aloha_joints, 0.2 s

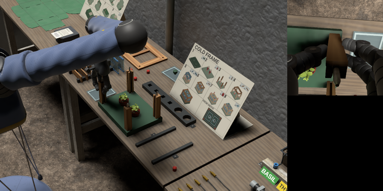R joints 120 39 -119 134 -66 10 91, 554 -158 897, 0 3 -100, -2 100 3, 20, tips 0 -22 176, 15 21 178, -15 21 178. Torso joints 595. Base. Camera -245 -1785 2237, 43 67 -61, 84 -54 -1
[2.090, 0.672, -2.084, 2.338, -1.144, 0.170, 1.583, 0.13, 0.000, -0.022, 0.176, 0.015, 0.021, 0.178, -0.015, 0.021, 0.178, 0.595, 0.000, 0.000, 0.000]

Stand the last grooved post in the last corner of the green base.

[2.089, 0.672, -2.084, 2.338, -1.144, 0.169, 1.584, 0.15, 0.000, -0.024, 0.176, 0.015, 0.023, 0.178, -0.015, 0.023, 0.178, 0.595, 0.000, 0.000, 0.000]
